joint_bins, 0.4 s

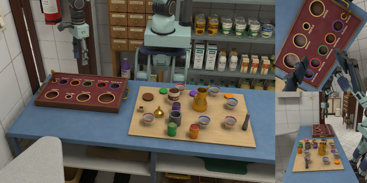R joints 27 35 -23 85 15 59 -7, 448 -382 198, 4 -5 -100, -71 -71 1, 75. Torso joints 418. Base. Camera 1681 76 904, -81 -11 -58, -14 99 0

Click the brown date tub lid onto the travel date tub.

100 107 138 168 116 110 126 138 128 128 128 128
